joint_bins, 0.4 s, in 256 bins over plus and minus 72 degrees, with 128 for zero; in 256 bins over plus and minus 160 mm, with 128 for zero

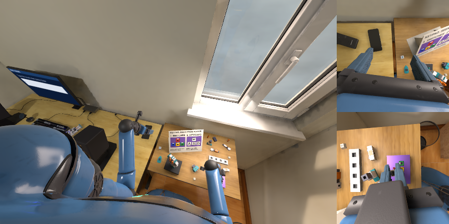R joints -10 -11 93 -32 -84 97, 368 -285 818, 7 -53 -85, -99 -13 0, 14. L joints 20 -5 128 16 -95 153, 467 291 1039, 51 -11 -85, -21 -98 -1, 94. Torso joints 788. Base. Camera 105 22 1711, 63 18 -76, 28 -96 0

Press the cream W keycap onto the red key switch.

130 131 122 128 125 138 25 128 128 128 128 128 128 255 128 128 128 128
